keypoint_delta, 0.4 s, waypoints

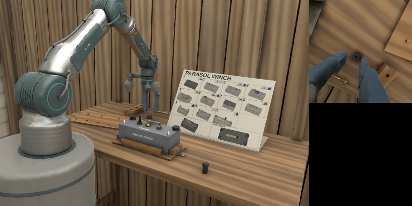R -24 419 1369, 0 100 0, -96 0 26, 37. Base. Camera 465, 1 27 96, 100 -4 0

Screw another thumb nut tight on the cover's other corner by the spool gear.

R498517493502500515498500484 B500501500
